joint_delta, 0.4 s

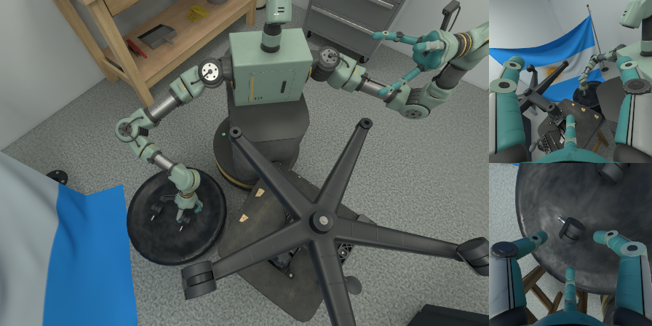R joints 50 65 -74 115 -164 96 51, 440 -404 458, 26 -24 -94, -85 40 -34, 80, tips 0 -48 147, 42 24 147, -42 24 147. L joints 73 56 4 111 -68 95 -115, 291 239 1084, 8 -99 -7, -99 -9 7, 142, tips 0 82 147, 71 -41 147, -71 -41 147. Torso joints 34. Camera 708 -187 1468, -42 7 -90, 13 99 2

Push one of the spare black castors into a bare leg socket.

R503502500504501504498499t500500500i500500500m500500500 L508500494496500500501500 T489
